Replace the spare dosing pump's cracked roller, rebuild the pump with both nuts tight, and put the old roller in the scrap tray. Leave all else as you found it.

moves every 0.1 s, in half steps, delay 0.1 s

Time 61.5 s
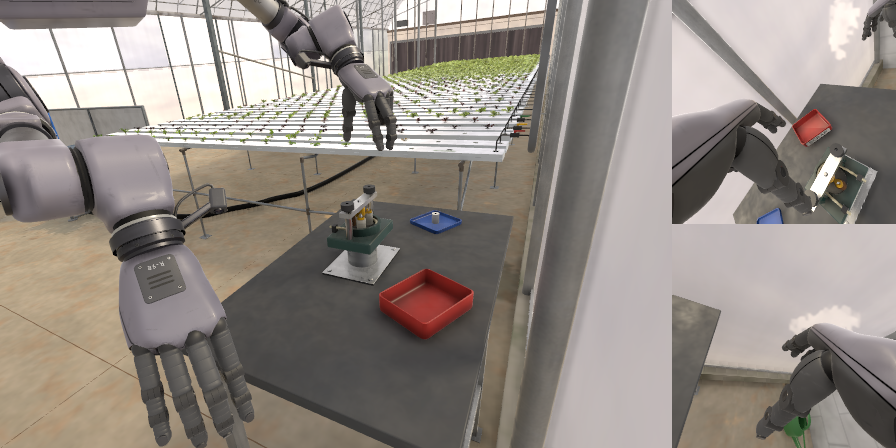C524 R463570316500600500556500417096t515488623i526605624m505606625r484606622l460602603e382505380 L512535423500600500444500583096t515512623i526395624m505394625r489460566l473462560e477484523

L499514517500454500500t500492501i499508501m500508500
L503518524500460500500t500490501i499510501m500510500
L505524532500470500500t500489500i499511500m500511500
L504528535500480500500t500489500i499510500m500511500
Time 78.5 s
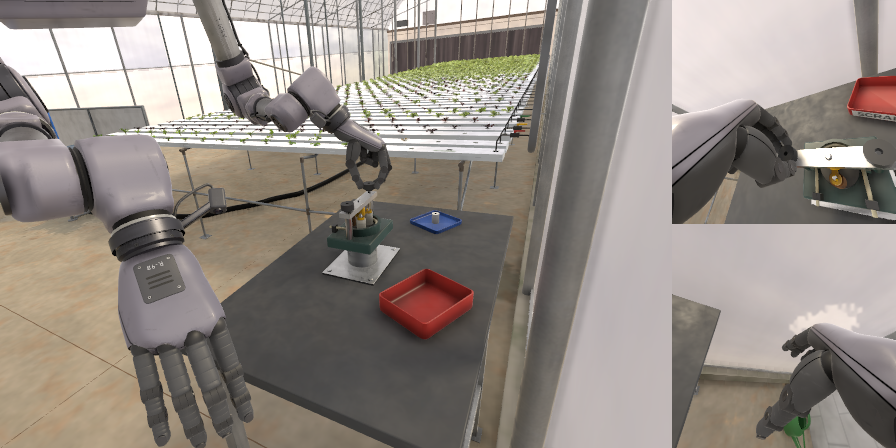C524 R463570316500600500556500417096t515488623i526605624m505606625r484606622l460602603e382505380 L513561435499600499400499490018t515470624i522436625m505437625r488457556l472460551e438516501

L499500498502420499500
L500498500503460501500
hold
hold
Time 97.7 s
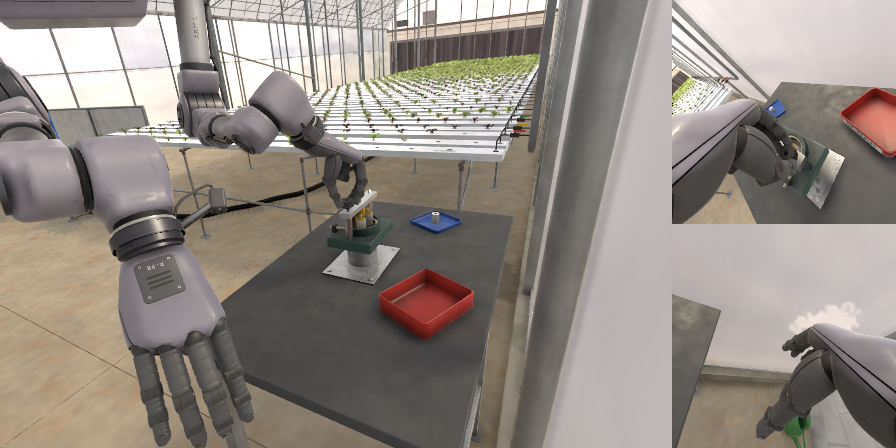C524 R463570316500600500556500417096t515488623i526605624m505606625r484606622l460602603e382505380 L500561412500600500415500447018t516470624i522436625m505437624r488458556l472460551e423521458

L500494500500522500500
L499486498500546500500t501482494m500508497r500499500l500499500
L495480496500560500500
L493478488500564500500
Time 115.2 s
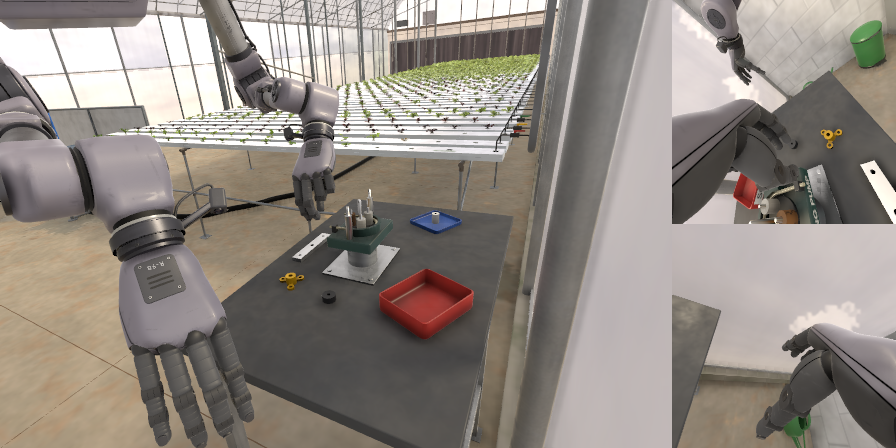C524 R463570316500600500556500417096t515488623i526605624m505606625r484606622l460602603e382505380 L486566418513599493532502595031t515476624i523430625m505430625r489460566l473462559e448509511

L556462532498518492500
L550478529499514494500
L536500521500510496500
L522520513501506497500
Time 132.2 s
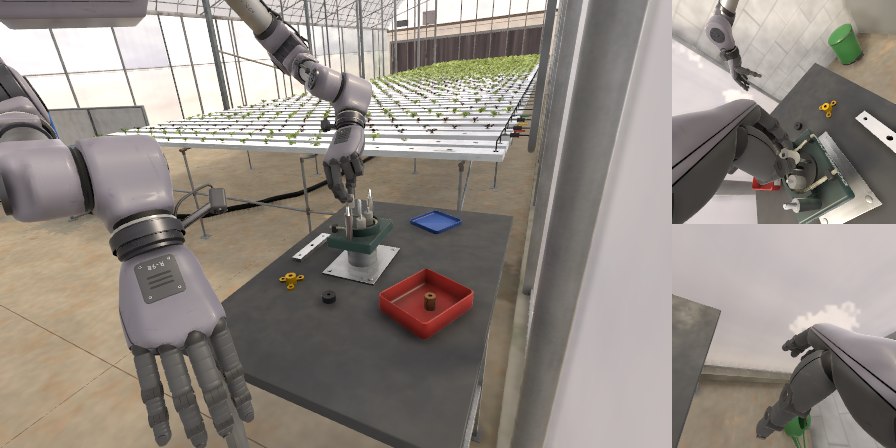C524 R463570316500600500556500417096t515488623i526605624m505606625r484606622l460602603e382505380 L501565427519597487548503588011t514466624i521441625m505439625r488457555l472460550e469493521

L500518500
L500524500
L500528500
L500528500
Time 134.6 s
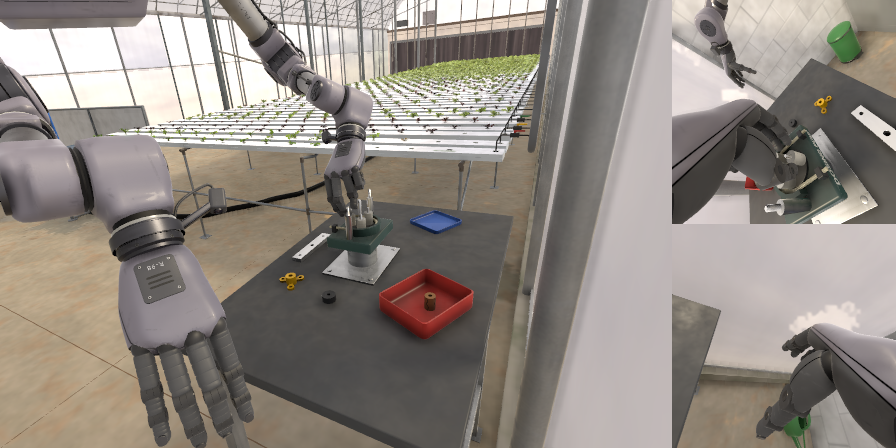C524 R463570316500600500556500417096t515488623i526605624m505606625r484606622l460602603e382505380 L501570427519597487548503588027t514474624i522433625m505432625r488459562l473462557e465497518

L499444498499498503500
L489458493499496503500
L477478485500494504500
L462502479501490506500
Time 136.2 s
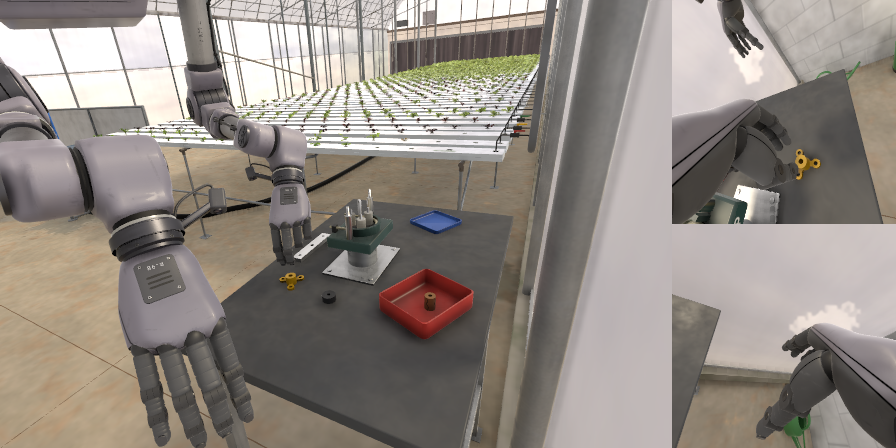C524 R463570316500600500556500417096t515488623i526605624m505606625r484606622l460602603e382505380 L468588408500600500496500600027t515474624i522432625m505432625r489460566l473462559e417519489

hold
hold
hold
hold
L500510500500498500500t500502500i500498500m500498500
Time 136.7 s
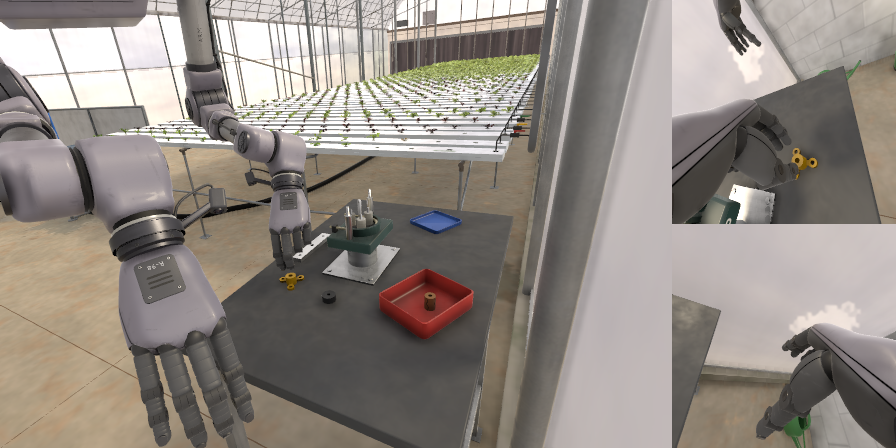C524 R463570316500600500556500417096t515488623i526605624m505606625r484606622l460602603e382505380 L468589408500600500496500600027t515474624i522432625m505432625r489460566l473462559e417519488

L500522500
L500532500
L500534500
L500530500
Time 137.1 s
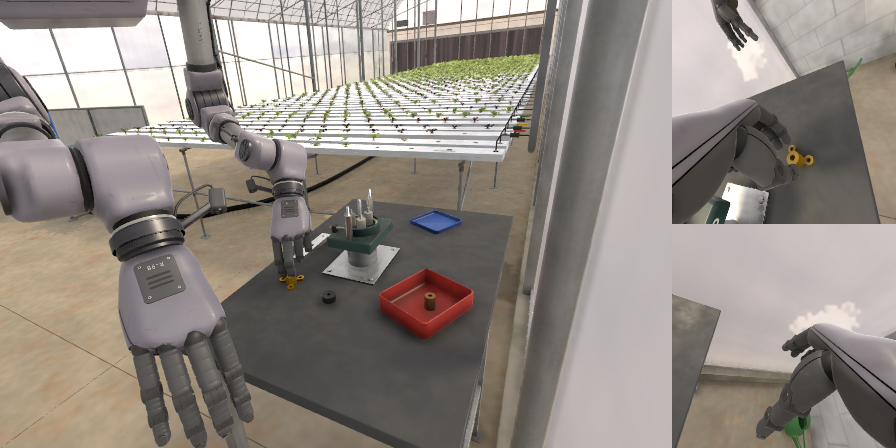C524 R463570316500600500556500417096t515488623i526605624m505606625r484606622l460602603e382505380 L468594408500600500495500600030t515476624i522431625m505430625r489460566l473462559e417519487

L500522500
L501512502
L500504500
hold
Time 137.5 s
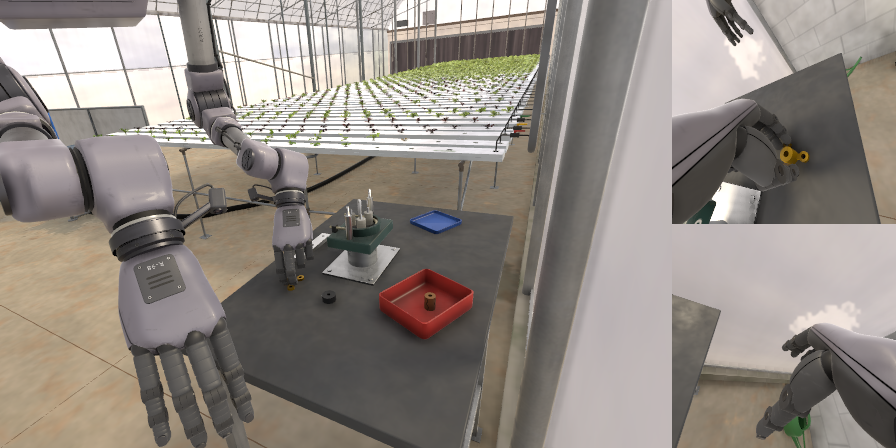C524 R463570316500600500556500417096t515488623i526605624m505606625r484606622l460602603e382505380 L468598408500600500495500600031t515476624i522431625m505430625r489460566l473462559e418520486

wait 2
Lt500499500m500502500
Lt500495500i500504500m500505500
Lt500492500i499507500m500508500
Lt500490500i499510500m500505500
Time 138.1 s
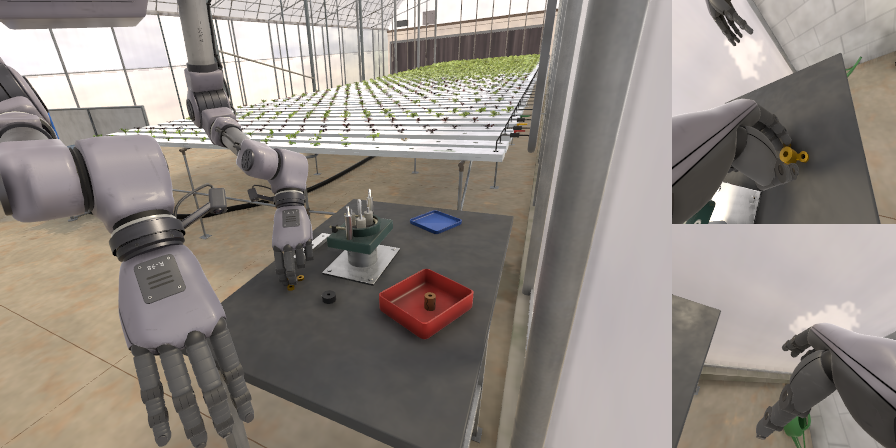C524 R463570316500600500556500417096t515488623i526605624m505606625r484606622l460602603e382505380 L468598408500600500495500600026t515474624i522432625m505433625r489460566l473462559e418520486

Lt500497500i500504500m500505500
L500498500t500502500i500502500m500504500
L500488500t501498499m500502499
L501474502t501492498i500503499m500502499r500500498l500500498
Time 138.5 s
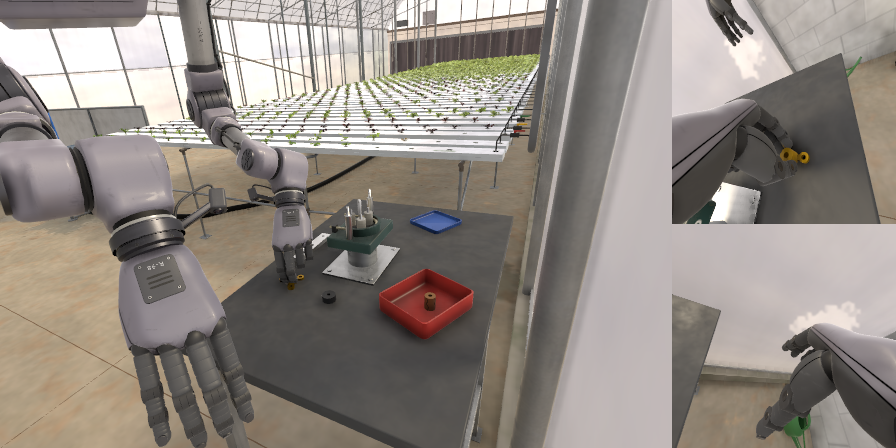C524 R463570316500600500556500417096t515488623i526605624m505606625r484606622l460602603e382505380 L468598408500600500495500600017t515471624i522438625m505439626r489460566l473462559e418520486

L501458502t500493498i500502499m500500499r500500497
L504446502t500495499l500500497
L512430505m500502499r500500497
L524418509500502500500t500495499i500503499m500503499r500500497l500500498
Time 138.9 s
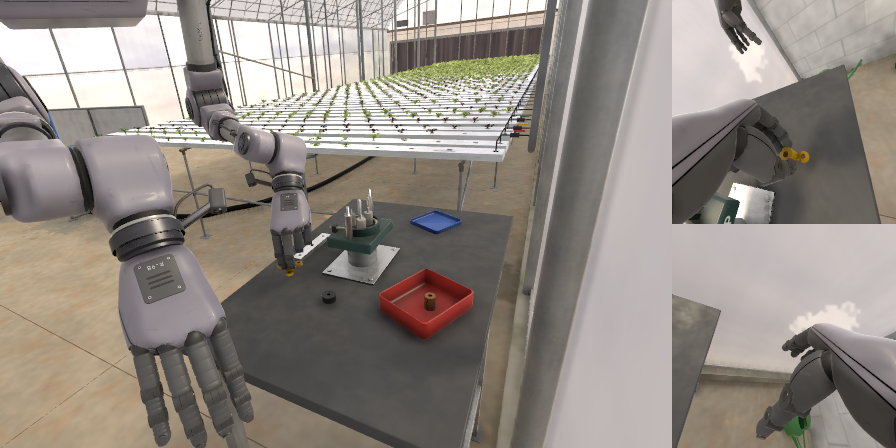C524 R463570316500600500556500417096t515488623i526605624m505606625r484606622l460602603e382505380 L468588408500600500495500600016t515468624i522437625m505438625r489460563l473462557e417519489

L537412515t501494498l500500498
L552408521t501493498i500504499m500503499r500500497l500500498
L562412526t501492498m500504499l500500498
L571420530498502501500t501492498i500505499r500499497l500499498
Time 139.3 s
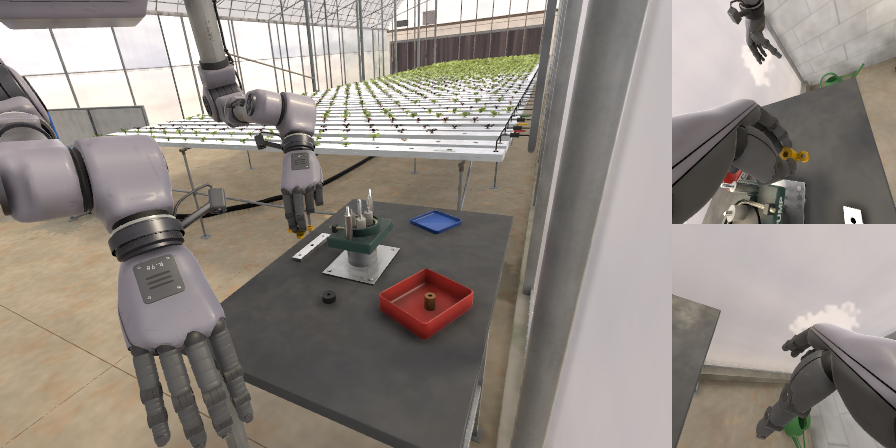C524 R463570316500600500556500417096t515488623i526605624m505606625r484606622l460602603e382505380 L477569412500600500496500600015t515468624i522438625m505438625r489460559l473462554e425518497

L579430532t500493498l500499498
L586440535501502502500t500494499i500504499m500503499l500499498
L580458534t500495499r500499499
L575474532500502500500l500499499
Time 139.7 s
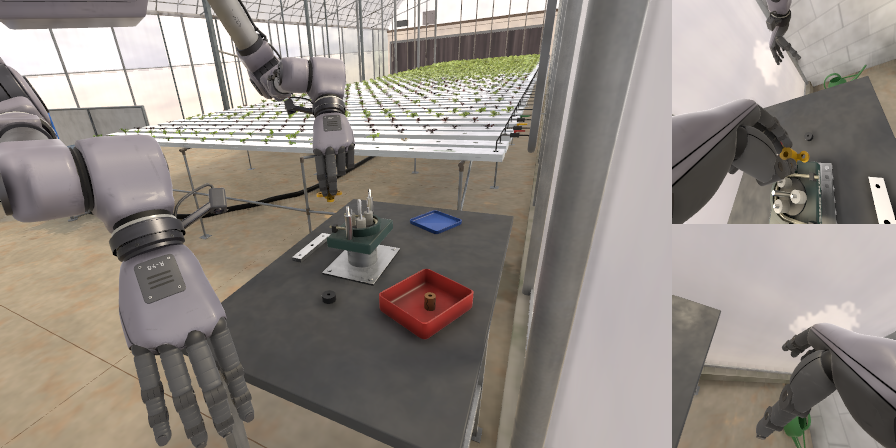C524 R463570316500600500556500417096t515488623i526605624m505606625r484606622l460602603e382505380 L494555419500600500497500600015t515468624i522438625m505438625r488459557l473461552e455506513

L560498527r500499499
L548514518
L527524510
L509522504
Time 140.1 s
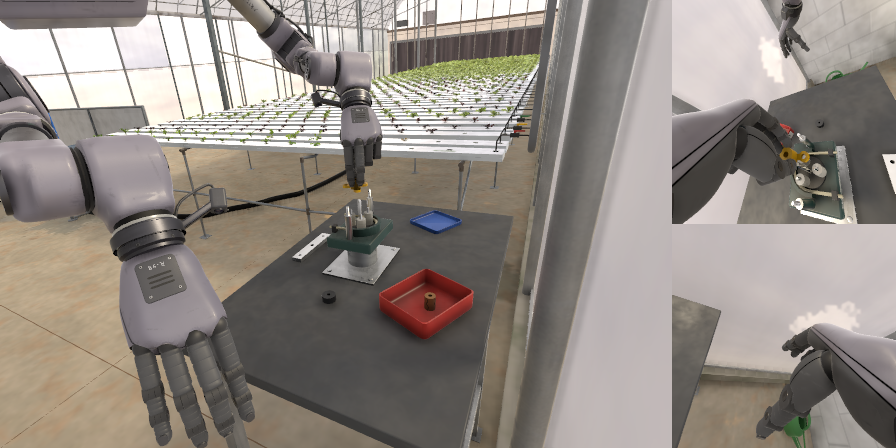C524 R463570316500600500556500417096t515488623i526605624m505606625r484606622l460602603e382505380 L506555424499600500498500600015t515468624i522438625m505438625r488458556l472460551e472491520

L501514502
hold
hold
hold
hold
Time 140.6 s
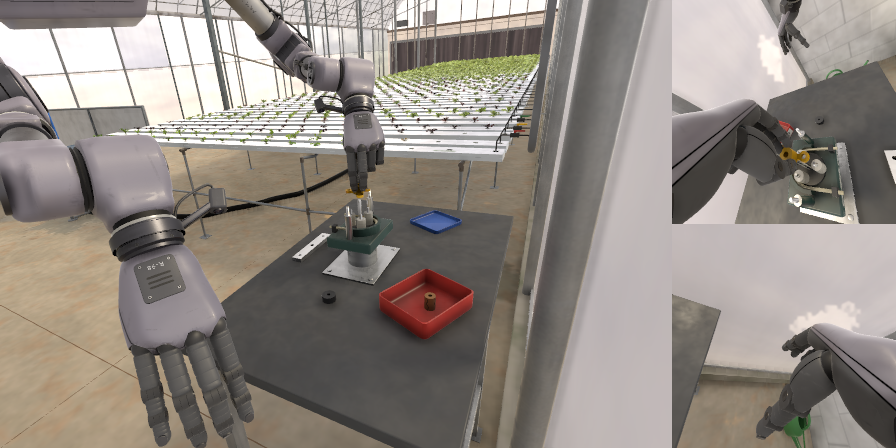C524 R463570316500600500556500417096t515488623i526605624m505606625r484606622l460602603e382505380 L506557424500600500498500600015t515468624i522438625m505438625r488458556l472460551e471493519

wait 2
L499510498499504498500
L499518498498510497500
L499518498
L500514500
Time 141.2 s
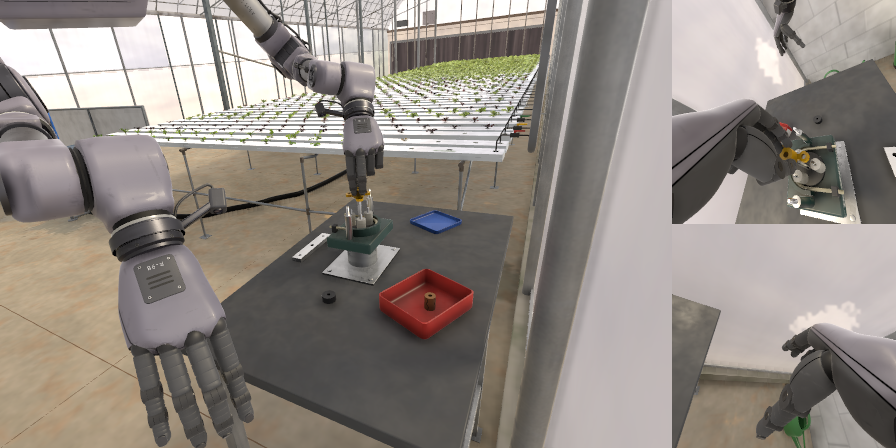C524 R463570316500600500556500417096t515488623i526605624m505606625r484606622l460602603e382505380 L506560424501600499502501600015t515468624i522438625m505438625r488458556l472460551e470495518

L500514500
L500516500
L502520499
L500524500
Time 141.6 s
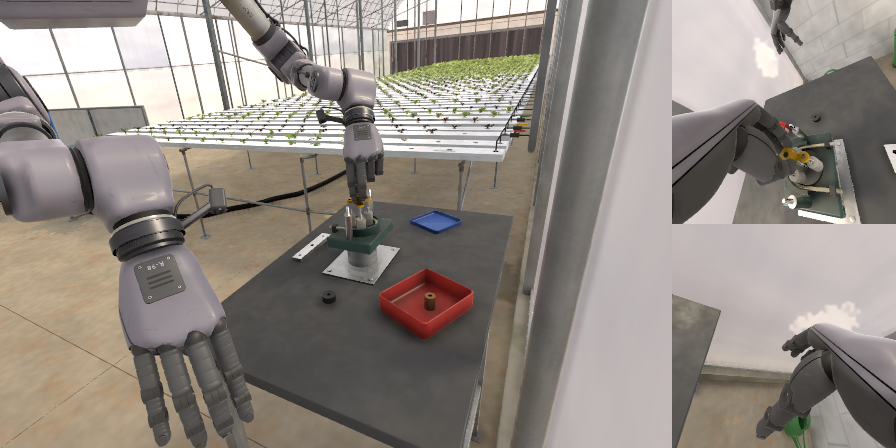C524 R463570316500600500556500417096t515488623i526605624m505606625r484606622l460602603e382505380 L506563424501600499503501600015t515468624i522438625m505438625r488458556l472460551e468497516

L500524500
L500518500
L500516500
L500518500
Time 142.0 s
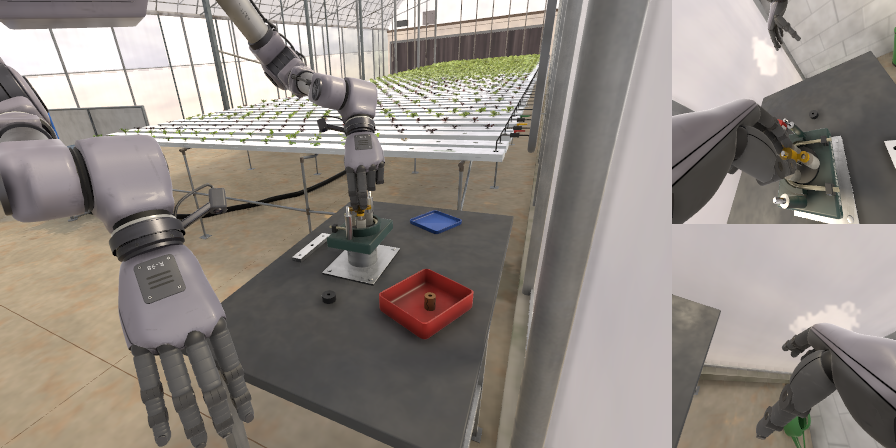C524 R463570316500600500556500417096t515488623i526605624m505606625r484606622l460602603e382505380 L506567424501600499502501600015t515468624i522438625m505438625r488458556l472460551e465501514

L500512500
hold
Lt501493498
hold
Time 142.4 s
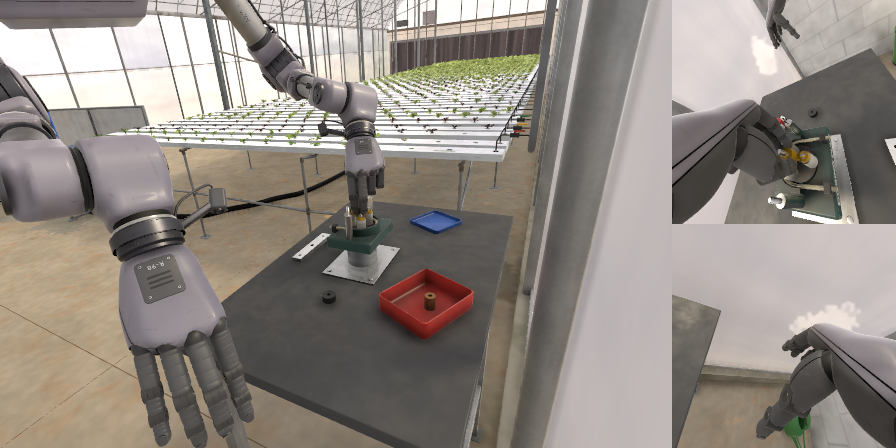C524 R463570316500600500556500417096t515488623i526605624m505606625r484606622l460602603e382505380 L507570424501600499503501600015t515468624i522438625m505438625r488458556l472460551e464502513

hold
Lt500497499i500502499m500501499
Lt499500500i500501500m500501500
Lt500501500i500499500m500499500
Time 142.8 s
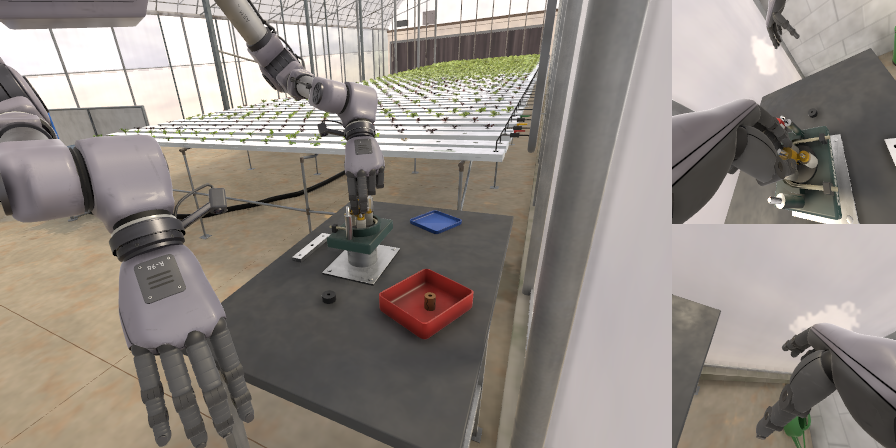C524 R463570316500600500556500417096t515488623i526605624m505606625r484606622l460602603e382505380 L506570424501600499503501600015t515469624i522438625m505438625r488458556l472460551e464502513

Lt500501500
Lt500501500i500499500m500498500
Lt500501500i500498500
Lt500505500i500495500m500494500
L500498500t500507500i501493500m500493500r500502505l500501504
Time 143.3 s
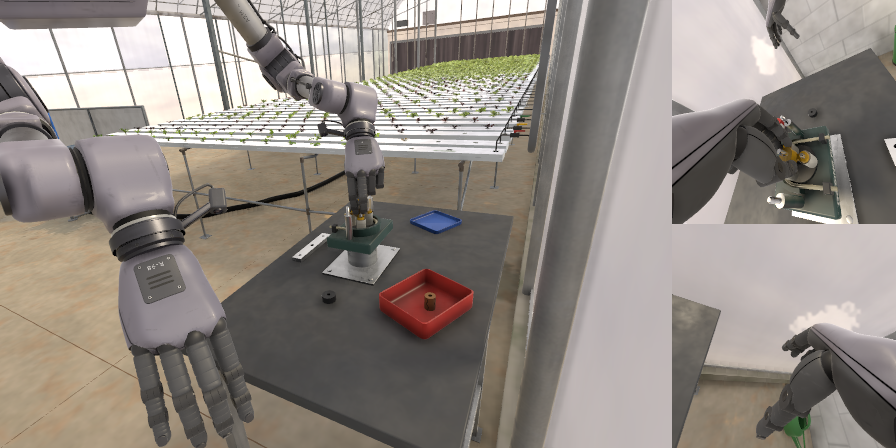C524 R463570316500600500556500417096t515488623i526605624m505606625r484606622l460602603e382505380 L506570424501600499502501600019t515470624i522436625m505436625r488458556l472460551e463502513

L500488500m500493500r500503506l501502505
L500476500m500495500r500502507l501502506
L501462502m500498500r500500506l500501504
L500452500l500500503
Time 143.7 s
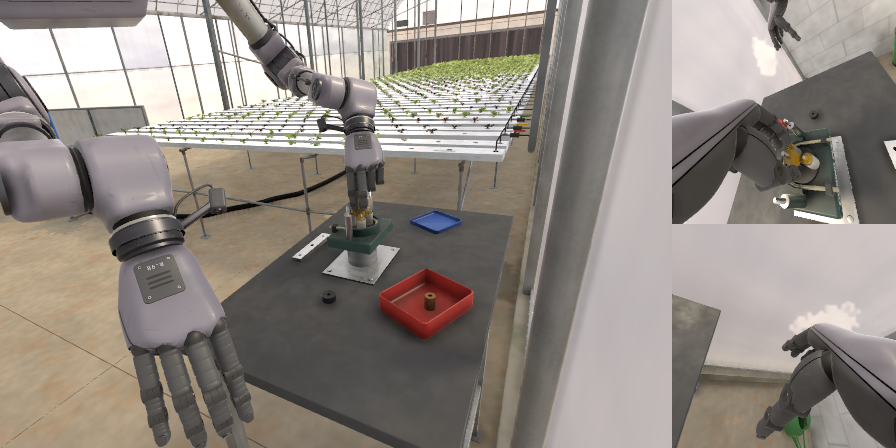C524 R463570316500600500556500417096t515488623i526605624m505606625r484606622l460602603e382505380 L506566424501600499502501600033t515477624i523430625m505429625r489460562l473463557e465501514

L497452502500496500500m500501500
L491460508500490500500r500500501
L475476517500484500500
L461492525500478500500
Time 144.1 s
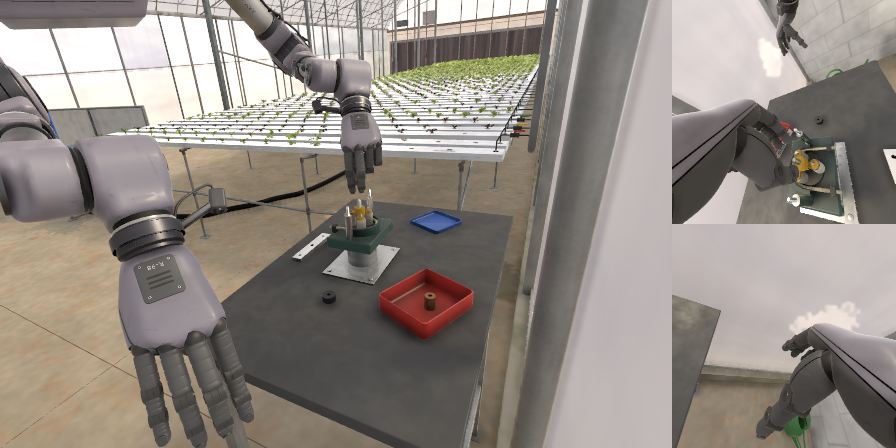C524 R463570316500600500556500417096t515488623i526605624m505606625r484606622l460602603e382505380 L505557425502600499498501600033t515477624i523429625m505429625r489460566l473462559e470493520

L448514533499466503500
L441530537499456503500
L435548543498444501500
L433560544500434500500
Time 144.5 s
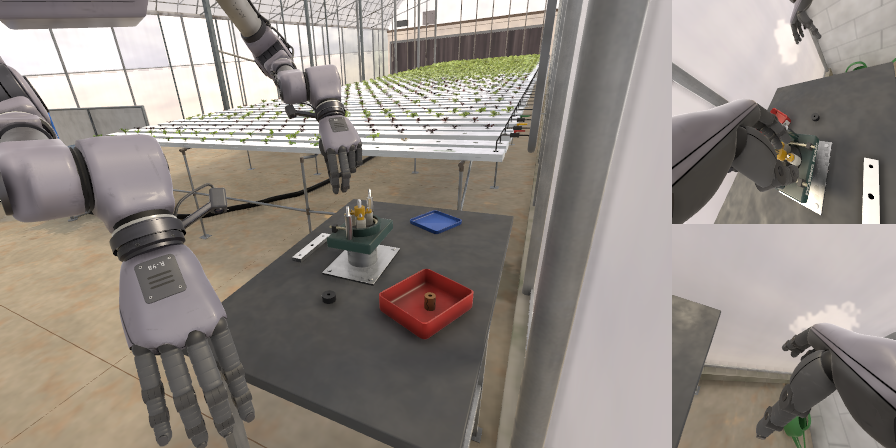C524 R463570316500600500556500417096t515488623i526605624m505606625r484606622l460602603e382505380 L494560432501600499471501596033t515477624i523429625m505429625r489460566l473462559e457494527

L437570542501430502500
L445576537501432502500
L457576530502442499500
L467574522502452499500
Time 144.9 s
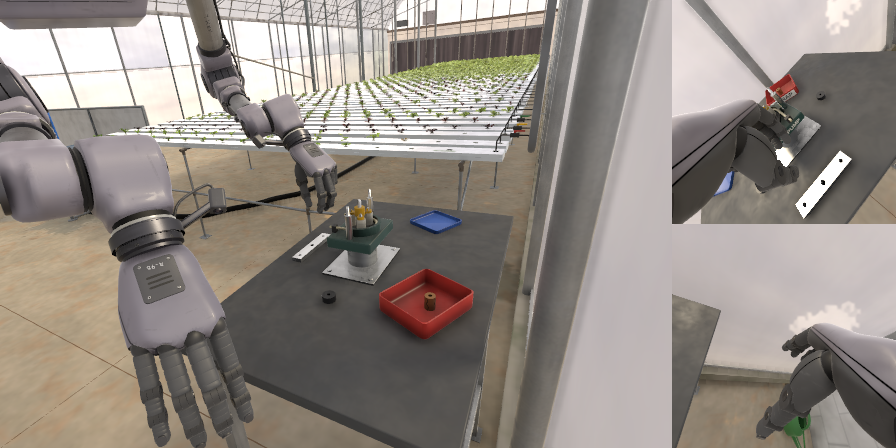C524 R463570316500600500556500417096t515488623i526605624m505606625r484606622l460602603e382505380 L481575441500600499428500570033t515477624i523429625m505429625r489460566l473462559e419504521

L479566512502464499500
L488554507500476500500
L495540503500486500500
L498528501
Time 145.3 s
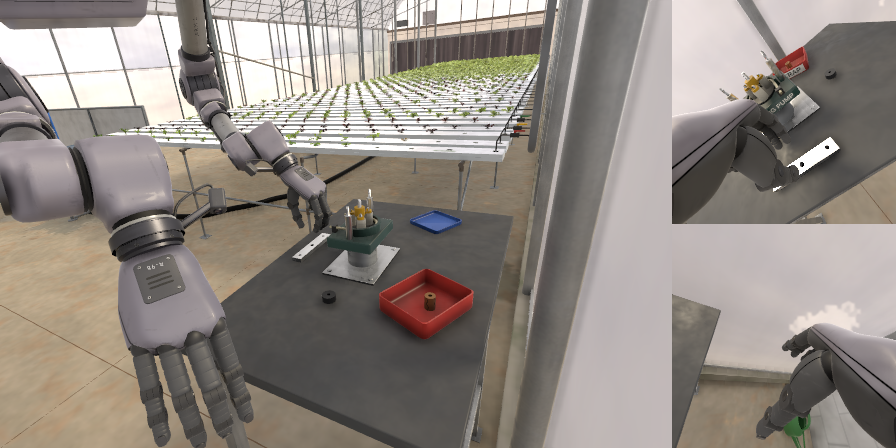C524 R463570316500600500556500417096t515488623i526605624m505606625r484606622l460602603e382505380 L477588443500600500414500551033t515477624i523429625m505429625r489460566l473462559e406507512

hold
L502504499
hold
hold
hold
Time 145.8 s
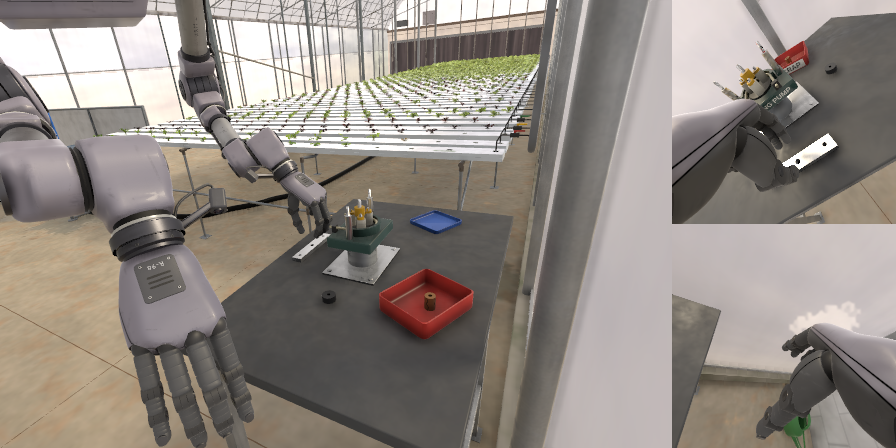C524 R463570316500600500556500417096t515488623i526605624m505606625r484606622l460602603e382505380 L477591443500600500413500550033t515477624i523429625m505429625r489460566l473462559e407508510

L500510500
L501522502
L501532502
L500534500
